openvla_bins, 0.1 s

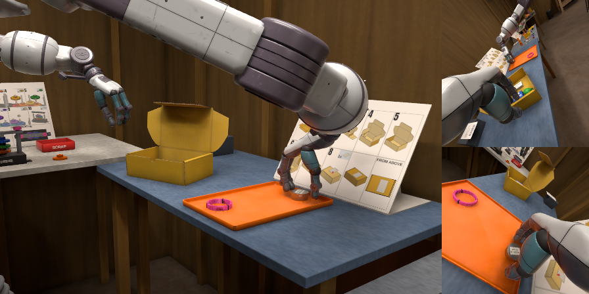R 215 111 1169, 4 98 21, -62 -14 77, 72, tips 21 10 154, 30 101 155, 6 102 155. L -360 -91 1485, 21 96 19, -83 7 55, 20, tips 21 -38 153, 30 -78 154, 6 -78 154. Base. Camera 362, 0 -98 -19

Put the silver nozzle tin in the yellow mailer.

128 130 128 128 128 128 145 128 129 129 128 128 128 128 128 128 128 128 128 128 128 128 43 128 128 128 128 128 128 128 128 128 128 128 128
